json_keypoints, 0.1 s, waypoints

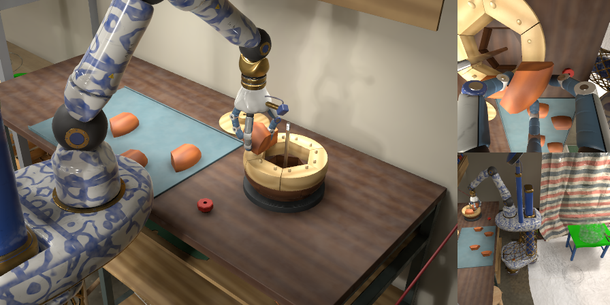R 461 -145 174, 0 -1 -100, -87 50 0, 59, tips 0 -44 147, 29 18 145, -29 18 145. Base. Camera -484 -912 918, 63 56 -54, 67 -74 1
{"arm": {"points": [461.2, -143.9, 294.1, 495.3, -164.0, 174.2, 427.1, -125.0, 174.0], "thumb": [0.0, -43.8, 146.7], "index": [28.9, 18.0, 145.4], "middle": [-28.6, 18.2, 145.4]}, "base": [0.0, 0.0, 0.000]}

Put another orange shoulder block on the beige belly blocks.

{"arm": {"points": [461.3, -143.5, 294.4, 488.4, -160.0, 174.5, 434.2, -128.0, 174.3], "thumb": [0.0, -24.3, 142.2], "index": [25.2, 4.3, 142.4], "middle": [-25.5, 4.4, 142.4]}, "base": [0.0, -0.7, -0.001]}
